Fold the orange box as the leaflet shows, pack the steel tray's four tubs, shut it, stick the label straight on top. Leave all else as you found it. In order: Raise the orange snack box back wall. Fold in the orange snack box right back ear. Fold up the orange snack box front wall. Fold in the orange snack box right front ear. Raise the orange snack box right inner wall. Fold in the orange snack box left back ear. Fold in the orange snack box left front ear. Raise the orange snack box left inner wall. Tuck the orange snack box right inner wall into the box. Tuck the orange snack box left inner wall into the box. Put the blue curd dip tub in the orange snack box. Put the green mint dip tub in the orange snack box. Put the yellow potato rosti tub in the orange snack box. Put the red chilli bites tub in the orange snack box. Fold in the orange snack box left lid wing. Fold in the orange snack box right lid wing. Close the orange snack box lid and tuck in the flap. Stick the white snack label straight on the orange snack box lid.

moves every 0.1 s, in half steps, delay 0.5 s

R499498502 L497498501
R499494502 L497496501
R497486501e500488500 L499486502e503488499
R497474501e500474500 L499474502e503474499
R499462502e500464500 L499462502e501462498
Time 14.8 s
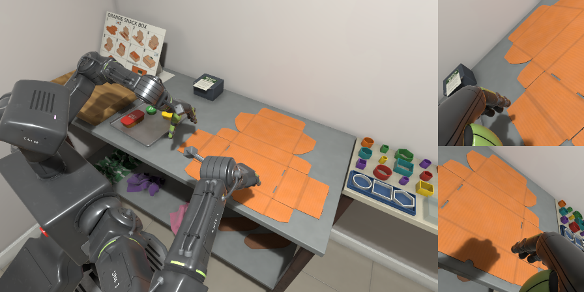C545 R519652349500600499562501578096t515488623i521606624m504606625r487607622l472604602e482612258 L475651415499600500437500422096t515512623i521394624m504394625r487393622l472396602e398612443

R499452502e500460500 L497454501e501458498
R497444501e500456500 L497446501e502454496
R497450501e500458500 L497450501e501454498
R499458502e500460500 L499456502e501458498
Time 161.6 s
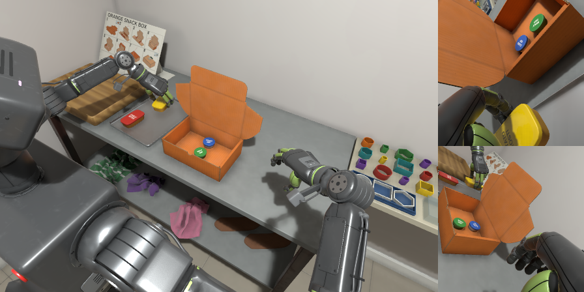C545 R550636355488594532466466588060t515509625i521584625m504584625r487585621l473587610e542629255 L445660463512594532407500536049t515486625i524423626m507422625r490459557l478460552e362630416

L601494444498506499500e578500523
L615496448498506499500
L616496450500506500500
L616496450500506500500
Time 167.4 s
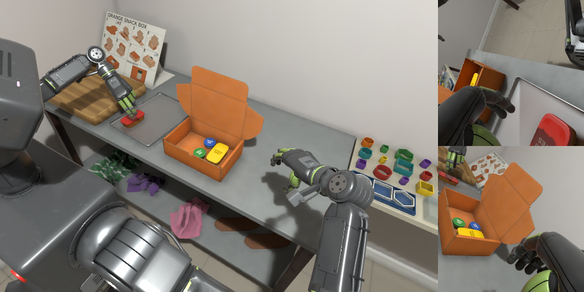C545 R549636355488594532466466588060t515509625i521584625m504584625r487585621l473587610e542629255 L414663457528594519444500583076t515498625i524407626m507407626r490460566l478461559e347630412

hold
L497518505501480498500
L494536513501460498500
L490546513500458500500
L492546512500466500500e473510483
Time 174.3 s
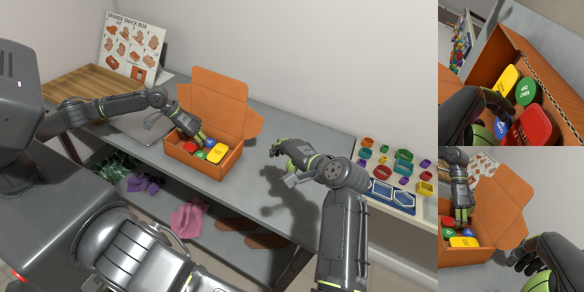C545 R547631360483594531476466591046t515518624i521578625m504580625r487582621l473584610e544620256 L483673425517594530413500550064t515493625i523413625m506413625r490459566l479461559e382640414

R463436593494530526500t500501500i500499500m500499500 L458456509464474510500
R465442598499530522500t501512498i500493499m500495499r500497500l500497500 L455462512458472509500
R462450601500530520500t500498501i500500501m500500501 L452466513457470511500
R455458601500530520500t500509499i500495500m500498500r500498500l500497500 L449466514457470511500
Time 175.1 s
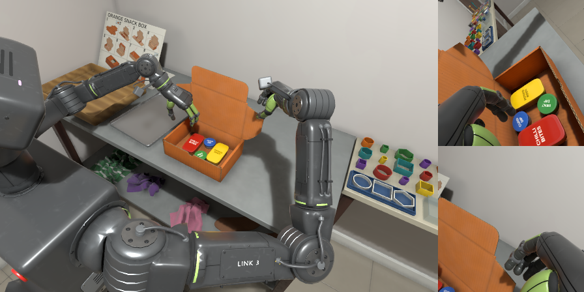C545 R534606394464587535523472593032t516526623i521572625m504574625r487574622l473576610e549626297 L472649426506600504405504530064t515493625i523414625m506413625r490459566l479461559e379629418

R433492553502518481500t500495501i500501501m500497501 L458480533478456490500t501496500i500502500m500502500e439504494
R471496520 L460482534483454485500t500499500i500501500m500501500
Ri500502500 L465482537483454483500
L469484538483452485500t500501500
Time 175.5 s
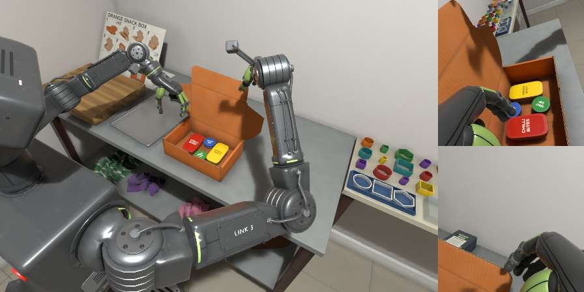C545 R523601412470586541540472587030t515527624i521571625m504574625r487572622l473573610e544619319 L463643428500597477400502509064t515493625i523414625m506413625r490459566l479461559e375626418

L467486542483452485500
L467486542483454483500
L465486541483454483500m500501500
L465486541483452485500i500501500
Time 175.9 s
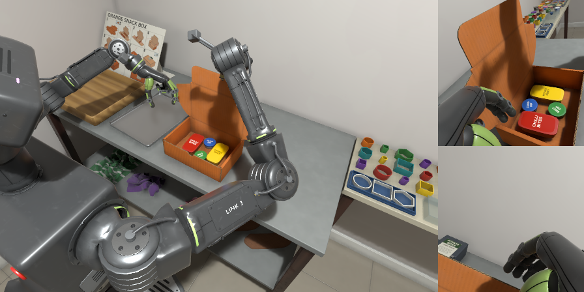C545 R510599425487588545547466581030t515525624i521569626m504571626r487570621l473572610e537614332 L454639436519590461404509472061t515491625i523415625m506415625r490459566l479461559e362627417

L468486540483452485500t500496500i500502500m500502500
L470486537483454483500t500499500i500501500m500501500
R502498496 L480490524490470489500
L492494507497488496500
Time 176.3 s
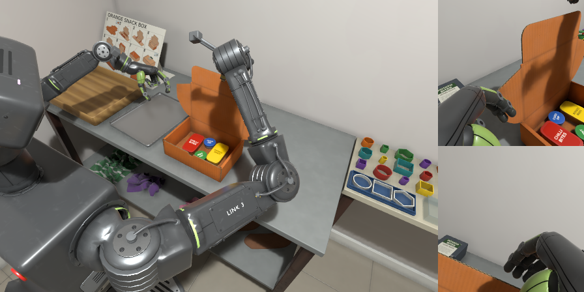C545 R511599424486588545547466582031t515524624i521570625m504570626r487570621l473572610e537614332 L448635446544581461422513439062t515491625i523415625m506415625r490459566l479461559e350630413

L500498500t500501500
hold
hold
hold
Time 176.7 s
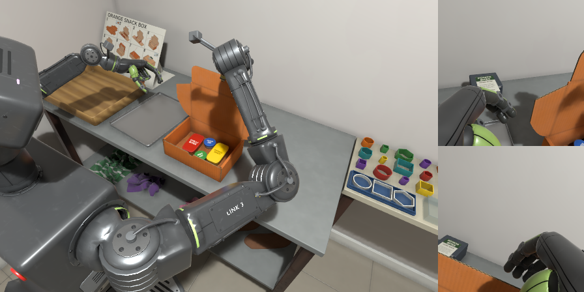C545 R511599424486588545547466582031t515524624i521570625m504570626r487570621l473572610e537614332 L442633455564571470448511415058t515489625i523416625m506416626r490459566l479461559e340630409

R502496496 L502498496500500500500
R504498495 L503498495
hold
hold
hold
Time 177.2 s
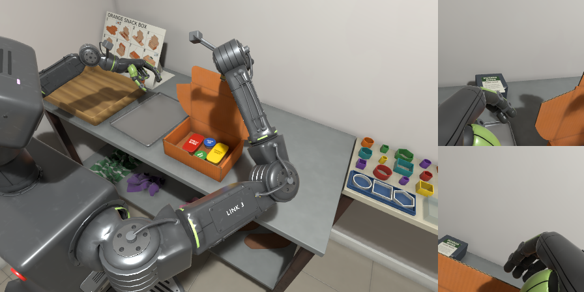C545 R511599424486588545547466582031t515524624i521570625m504570626r487570621l473572610e537614332 L442633456565570471451511414059t515490625i523416625m506416626r490459566l479461559e339630408

Lt500501500i500499500m500499500
Lt500504500i500494501m500497500r500501502
Lt500511501i499487501m499491501r500503518l502504509
Lt501515500i498485500m498484500r498482546l500496533
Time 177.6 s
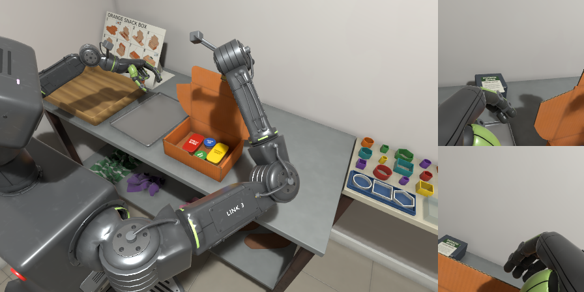C545 R511599424486588545547466582031t515524624i521570625m504570626r487570621l473572610e537614332 L442633456565570471451511414059t515490625i523416625m506416626r490459566l479461559e339630408

Lt501516498i498488498m498482499r495445552l495466547
Lt500511498i498493499m498487499r498438535l492436533
Lt500507498i499494498r500456510l494446512
Li500497499m500498500r501480499l498470496
Li500498500r500490498l499489495
Ll499493496
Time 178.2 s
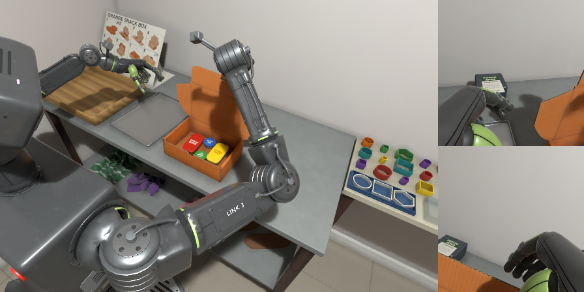C545 R511599424486588545547466582031t515524624i521570625m504570626r487570621l473572610e537614332 L442633456565570471451511414086t515503625i522401626m505403626r489455601l479463583e339630408

hold
hold
hold
hold
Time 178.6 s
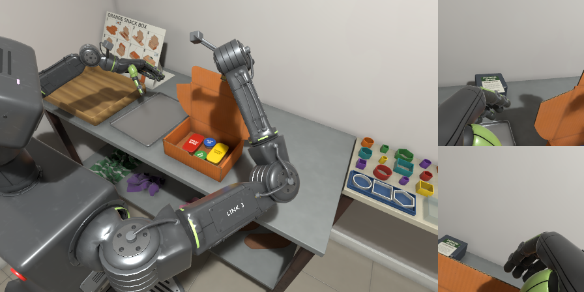C545 R511599424486588545547466582031t515524624i521570625m504570626r487570621l473572610e537614332 L442633456565570471451511414096t515512623i521395624m504394625r487397623l473402605e339630408

hold
R498518508497500501500t500501500m500499500r500497500l500498500 L525508523t500493502i500507502m500505500r500505500l500502501
R495538520496500503500t500508498i500496499m500497499r500495500l500495500 L551518548t500489502i500513502m500511500r500511500l500505503
R496550527496500503500t500504500i500496500m500495500 L563526558i500508501m500512500r500512500l500505503e578504532
R495546524496500503500t500503500m500495500r500495500l500495500 L561524559t500489500i500509500m500512500r500512500l500509504e578500527
R497526512t500501501i500497501m500495500r500501500 L558520556t499490500i500509500m500512500r500512500l500510503
Rt500502501i500496501 L556518550t500490500i500510500m500505500r500505500l500505502
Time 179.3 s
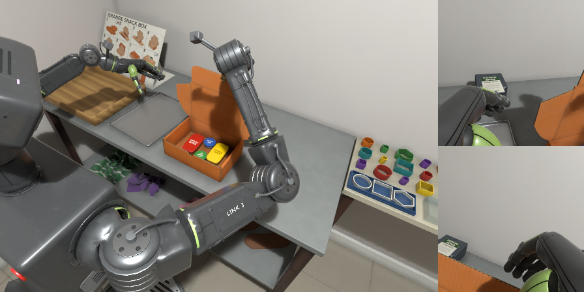C545 R511599424486588545547466582031t515524624i521570625m504570626r487570621l473572610e537614332 L442633456565570471451511414096t515512623i521394624m504394625r487393622l472399604e339630408

Rt500505499i500497499r500499500 L535510529t500496500i500502500m500505500r500505500l500502500
Rt501516495i500491497m500495498r500498500 L513502510t500497500i500502500m500502500r500502500
Rt499500500i500499500m500499500r500496500 Lt500493500i500502500m500503500
Rt499499501i500498501m500498500r500495500l500497500 L499498497500498500500t500499500i500502500m500501500
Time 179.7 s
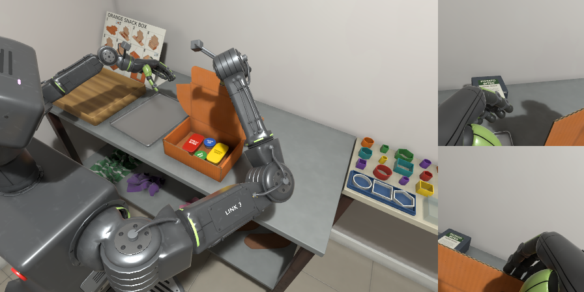C545 R511608429485589542547469582023t515529624i521567625m504567625r487566621l473568610e535619334 L452637466565570471450510414082t516502625i521405626m504405625r487405622l473404607e354631414

Rt500501500i499500500r500496500 Lt500491499i500503499m500503499
Rt502517494i499491497m500495499 Lt500503500i500500499m500499500
Rt500498500i500501500m500501500 Lm500499500
R499498497t500502500i500497500m500499500r500495500l500495500
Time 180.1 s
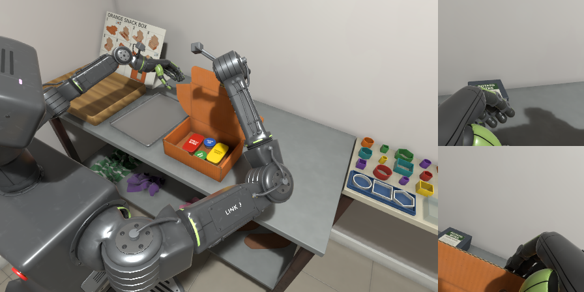C545 R510610430484589542547469583011t516536623i521561624m504562625r487565622l473565610e535619334 L462641475565570471450510414063t515492625i521413626m504415625r487414622l473414610e365631416

Rt501513494i500490496m500497498
Rt504530484i499482492m500491496r500498500l500498499
Ri499483492r500498500l500498499
Ri500482492
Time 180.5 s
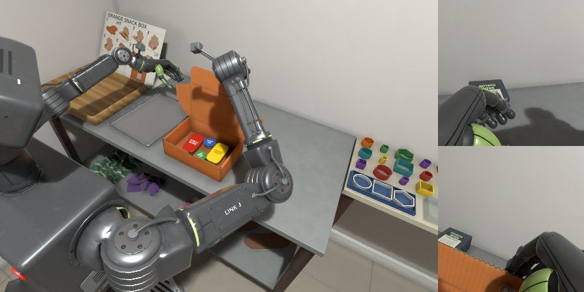C545 R510610430485589542547469583003t516541622i520558624m504559625r487560622l473563610e535619334 L461641475565570471451510414053t515486624i521417625m504417625r487415622l473413609e365631416

Rt504525486i501481492m501493497r500498500l500498500
Rt504526486i499480491m501492497r501494498l500498500
R498500495t501527485l500498500
R497504492l501498500
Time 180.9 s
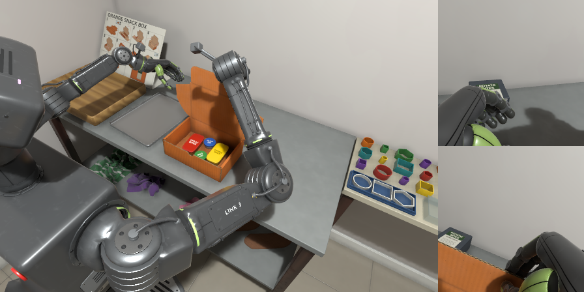C545 R510610430484589542547469583000t516544621i520556624m504556623r487556622l473558609e535619334 L461641475565570471451510413060t515491625i521416625m504415625r487415622l473413609e365631416

R497504492
R500504496
Rt501527485i497479490r501495498l502498499
hold
